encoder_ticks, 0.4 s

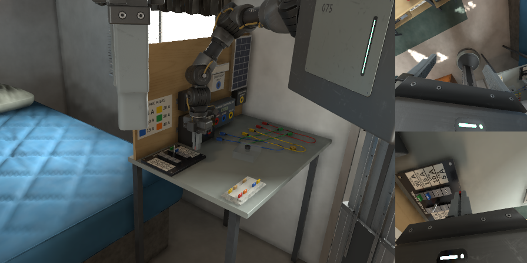R joints 51 83 -107 98 -35 -10 63, 250 -589 882, 0 1 -100, -60 80 1, 4. L joints 137 23 -133 84 -74 44 141, 564 290 1371, 0 0 -100, 0 -100 0, 110. Torso joints 928. Base. Camera 581 582 1453, -25 -89 -38, -97 25 5
2632,2994,830,3162,1648,1929,2769,4,3605,2310,530,3008,1204,2548,3650,110,928,0,0,2048

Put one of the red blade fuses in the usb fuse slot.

2673,2924,802,2961,1640,2054,2712,0,3605,2311,530,3009,1204,2548,3650,110,927,0,0,2048
